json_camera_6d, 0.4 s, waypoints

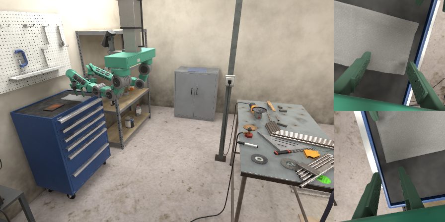R -798 -206 2059, -5 98 18, -95 -10 28, 34. L -873 -158 1978, 9 79 60, 94 13 -30, 74. Base. Camera 774, -1 -91 -40
{"right": {"position": [-0.798, -0.206, 2.059], "rotation": [-0.295, 0.159, -0.942, -0.954, -0.097, 0.283], "gripper": 0.034}, "left": {"position": [-0.873, -0.158, 1.978], "rotation": [0.319, -0.597, 0.736, 0.944, 0.129, -0.305], "gripper": 0.074}, "base": [0.000, 0.000, 0.000]}

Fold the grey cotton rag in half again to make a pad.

{"right": {"position": [-0.827, -0.189, 2.036], "rotation": [-0.293, 0.156, -0.943, -0.954, -0.109, 0.279], "gripper": 0.034}, "left": {"position": [-0.854, -0.152, 1.954], "rotation": [0.289, -0.602, 0.744, 0.953, 0.106, -0.284], "gripper": 0.034}, "base": [0.000, 0.000, 0.000]}
